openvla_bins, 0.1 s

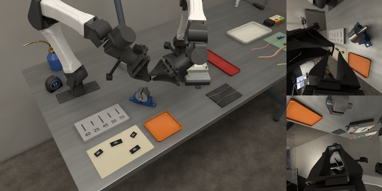R 11 -72 867, 80 36 48, -11 -69 71, 34. L 38 -76 873, -80 57 17, 54 56 63, 27. Camera 731, 1 -71 -70

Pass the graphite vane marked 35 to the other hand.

128 128 128 128 128 128 105 128 128 127 127 127 129 90
